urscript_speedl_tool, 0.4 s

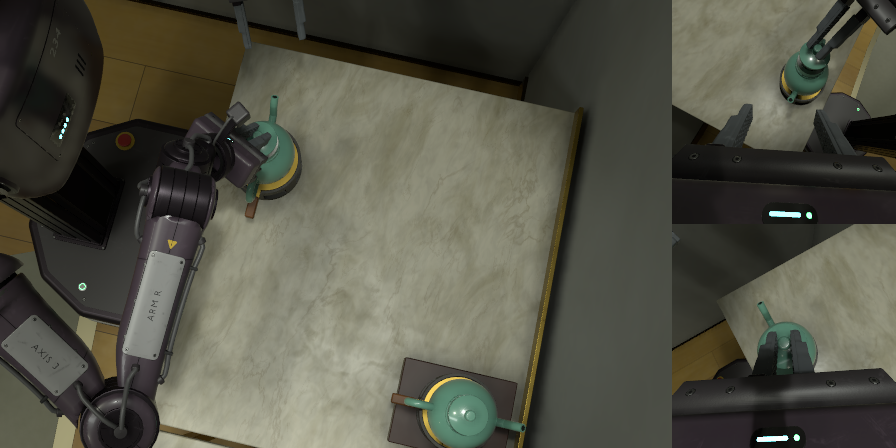R -116 1204 382, 40 78 48, 77 0 -64, 15. L -88 1144 522, 11 81 -58, -98 0 -18, 72. Base. Camera 1393, 0 98 20, 100 -1 0

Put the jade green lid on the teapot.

speedl(in_tool([-0.016, 0.000, 0.023, 0.00, 0.00, 0.00]), a=5) # right
rq_move(234) # right
speedl(in_tool([0.000, 0.000, 0.000, 0.00, 0.00, 0.00]), a=5) # left
rq_move(89) # left
set_base([0.000, 0.000, 0.000])
